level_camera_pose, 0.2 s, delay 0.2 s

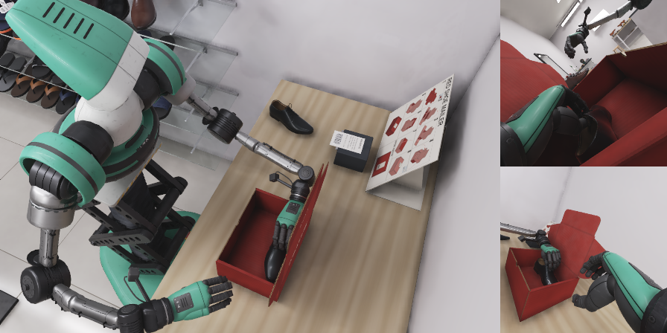R -79 979 361, 47 77 43, 81 -57 15, 45, tips 14 17 125, 21 77 125, 4 77 126, -13 77 122, -27 79 109. L 104 1108 547, -13 83 -55, 42 55 72, 4, tips 17 -39 124, 21 -60 125, 4 -56 125, -12 -54 122, -27 -56 110. Base. Camera 1952, 1 80 60, 100 -1 0
R480745340547577543581443515045t500500500i500500500m500500500r500500500l500500500 L526777387487583445542555572004t500500500i500500500m500500500r500500500l500500500 B500500500

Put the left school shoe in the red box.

L526777387487583446542554573021t499512499i500488500m500489500r500490500l500487500
